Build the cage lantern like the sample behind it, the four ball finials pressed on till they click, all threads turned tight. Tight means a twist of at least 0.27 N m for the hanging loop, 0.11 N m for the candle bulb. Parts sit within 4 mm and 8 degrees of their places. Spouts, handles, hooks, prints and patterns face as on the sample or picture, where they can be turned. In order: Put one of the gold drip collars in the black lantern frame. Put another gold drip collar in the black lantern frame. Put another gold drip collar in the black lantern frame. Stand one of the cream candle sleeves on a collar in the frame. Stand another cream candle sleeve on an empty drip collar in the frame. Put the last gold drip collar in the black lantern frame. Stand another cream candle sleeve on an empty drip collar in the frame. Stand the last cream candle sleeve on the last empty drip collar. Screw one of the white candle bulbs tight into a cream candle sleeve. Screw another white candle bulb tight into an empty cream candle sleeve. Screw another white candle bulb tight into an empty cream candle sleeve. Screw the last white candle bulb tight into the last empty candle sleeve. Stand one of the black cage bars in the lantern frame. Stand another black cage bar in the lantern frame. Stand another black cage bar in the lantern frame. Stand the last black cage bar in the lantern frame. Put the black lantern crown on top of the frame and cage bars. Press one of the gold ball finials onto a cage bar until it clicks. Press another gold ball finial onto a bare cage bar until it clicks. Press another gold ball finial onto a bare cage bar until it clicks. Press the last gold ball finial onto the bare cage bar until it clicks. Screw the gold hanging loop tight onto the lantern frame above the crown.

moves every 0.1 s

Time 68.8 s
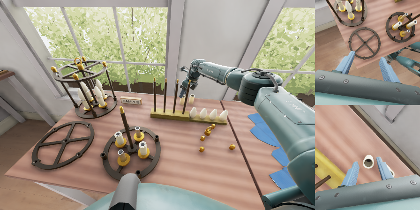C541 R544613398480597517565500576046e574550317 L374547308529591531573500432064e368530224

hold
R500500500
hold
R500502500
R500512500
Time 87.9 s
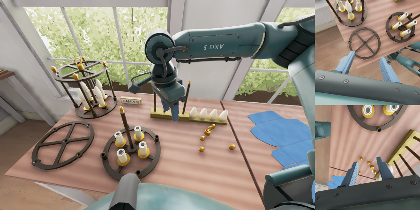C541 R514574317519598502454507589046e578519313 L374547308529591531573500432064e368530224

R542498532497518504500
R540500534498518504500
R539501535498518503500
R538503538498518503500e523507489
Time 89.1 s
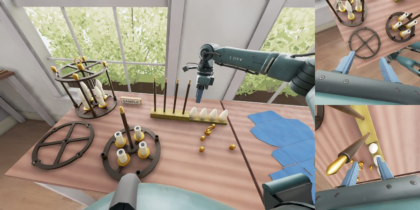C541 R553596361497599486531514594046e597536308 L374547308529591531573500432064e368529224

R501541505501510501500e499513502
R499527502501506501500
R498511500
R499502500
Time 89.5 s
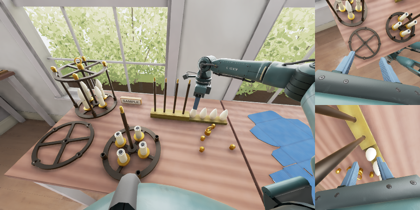C541 R553605362494599487538514591046e597540308 L374547308529591531573500432064e368529224

hold
hold
R500511501
R500522502
R500529502
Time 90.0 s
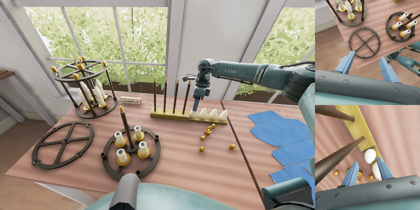C541 R553610363494599487538514592046e596542309 L374547308529591531573500432064e368529224

R499529501
R500527500
R500522500
R500513500
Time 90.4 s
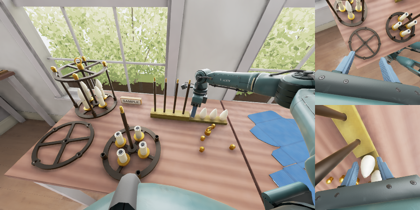C541 R553621363494599487538514592046e595547310 L374547308529591531573500432064e368529224

hold
hold
hold
R500499500500500500481
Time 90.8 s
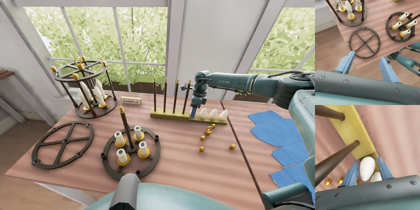C541 R553622363494599487538514592046e594547310 L374547308529591531573500432064e368529224

hold
R500500500
hold
hold
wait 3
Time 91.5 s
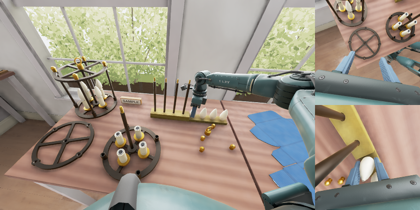C541 R553622363494599487538514592034e595547310 L374547308529591531573500432064e368529224

R500485500 L511508506502503498473
R500469500 L523517513504507496500
R498455498500501500500 L532525517506509494500
R497449495 L536530519507509493500
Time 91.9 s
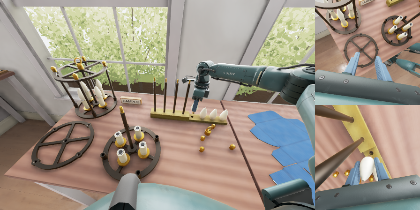C541 R553608362494599487538514591034e596543309 L385555313538587533566500425037e368532224

R495447491499499500500 L537533518507508492500
R491449486499497500500e505476494 L538534517506508491500
R485455478499494500500 L537536514506509491500
R478461472499492500500 L535539509507510490500e499509502
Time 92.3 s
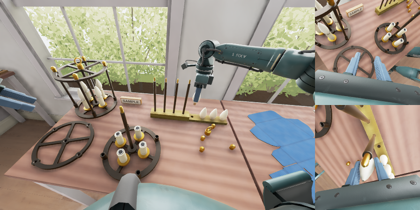C541 R548587355495599487532514594034e599533306 L401570320552578534555500417037e368536226

R468472470499489500500 L534541502507510490500e499510499
R459483472499486501500 L533541497506510490500e499512500
R453494477499485500500 L533539492505508491500e499513497
R449499482500485500500 L536537488504505492500e499511496
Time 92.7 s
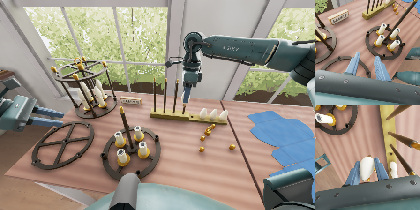C541 R530581344498599485513515598034e593529309 L416587318567567533544500410037e367541226

R449504484500485500500 L537534485503502493500e499509495
R448507485500485501500 L538532484503501494500
R448509486499486501500 L538530483503500495500
R448509486499486500500 L539530482503500495500
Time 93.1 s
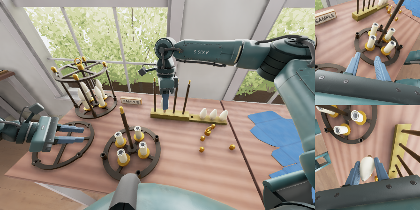C541 R507584338501599484491516598034e577529315 L432601311573559535543500410037e367545225

R449509486500486500500 L538531482502501494500
R449510485501485500500 L535531483502502494500
R451513485501485500500 L525528488503503495500
R454518485500486500500 L515524492503503495500
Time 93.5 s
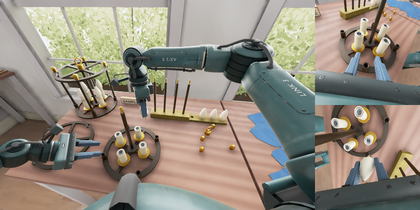C541 R488588332505599485472515595034e557531319 L445612305578552535541500409037e368550228

R468522490500490500500 L506515497501502497500
R484523495500494501500
R494515498500497501500
hold
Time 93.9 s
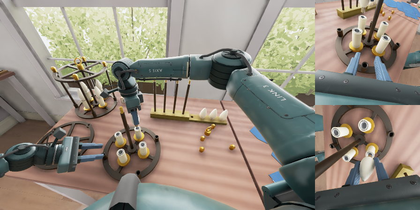C541 R479597329506599486462516591034e547536319 L446616304580550534539500408037e368553229

hold
R500500500
L500502500
L499511500
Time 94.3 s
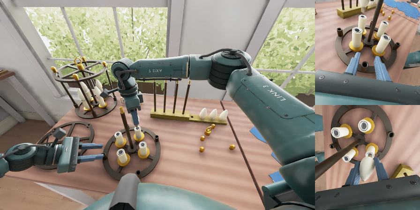C541 R479597329506599486462516591034e547536319 L446617304580550534539500408037e368553229

L499521499
L499524499
L499520500
L500512501
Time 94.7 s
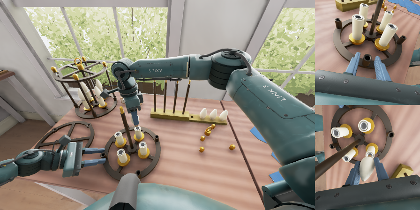C541 R479597329506599486462516591034e547536319 L446626303580550533539500408037e369557231

hold
hold
hold
L499500499500500500479
hold
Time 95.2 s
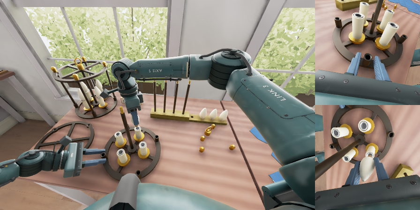C541 R479597329506599486462516591034e547536319 L446626304580550533539500408034e369558231

L500500500
hold
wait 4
R502505500
R503509499
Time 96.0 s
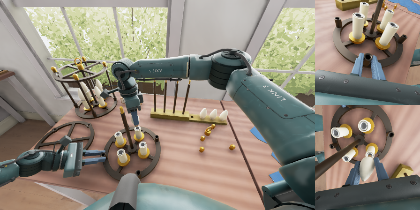C541 R479597329506599486462516591034e547536319 L446626304580550533539500408020e369558231

R503511499
R501510500
R500509500
R500508500
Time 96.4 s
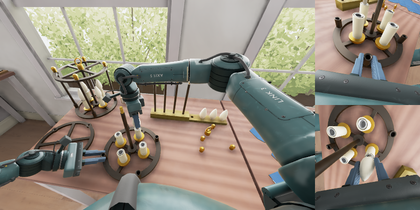C541 R480602329507599486462516591034e548539319 L446626304580550533539500408020e369558231

R500505500
hold
hold
R500502500500522501500e505497501
